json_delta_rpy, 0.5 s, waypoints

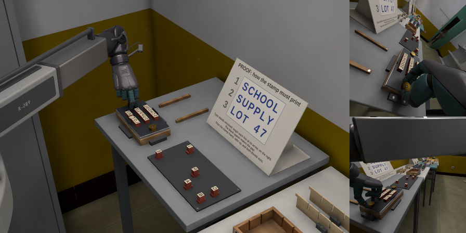R 598 356 53, 0 1 -100, -7 -100 -1, 19, tips 12 30 121, 24 62 122, 6 66 123, -8 28 65, -17 31 56. Base. Camera 175 -1033 963, 32 76 -56, 91 -41 -4

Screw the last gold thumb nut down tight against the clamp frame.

{"arm": {"position": {"x": -1.4, "y": -0.7, "z": -0.3}, "rotation": {"roll": -0.1, "pitch": 0.5, "yaw": -0.5}, "grip": 0.32, "thumb": {"thumb_x": 2.8, "thumb_y": -5.6, "thumb_z": 0.2}, "index": {"index_x": 0.1, "index_y": 7.2, "index_z": 0.6}, "middle": {"middle_x": -0.4, "middle_y": 4.3, "middle_z": -0.1}, "ring": {"ring_x": -0.1, "ring_y": 0.1, "ring_z": -1.3}, "little": {"little_x": 0.5, "little_y": -0.2, "little_z": 1.0}}, "base": {"forward": -0.2, "left": 0.0, "turn_left": 0.0}}
